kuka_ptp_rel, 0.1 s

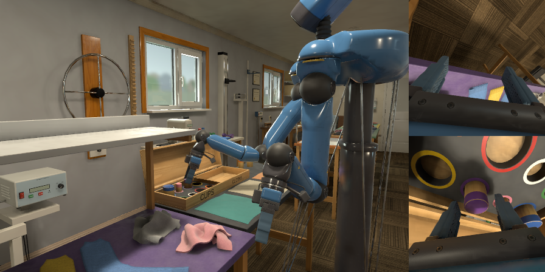R joints -19 27 86 1 -93 -3, 629 -26 71, 32 13 -94, -37 93 0, 61. L joints 62 -6 134 0 -103 -62, 252 539 94, 20 37 -91, -4 93 37, 94. Torso joints 631. Base. Camera 236 1239 441, 23 -97 -12, -97 -23 -1

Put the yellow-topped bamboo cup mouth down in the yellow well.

R: PTP_REL {A1 0.22, A2 -0.21, A3 2.14, A4 0.34, A5 -1.27, A6 0.48}
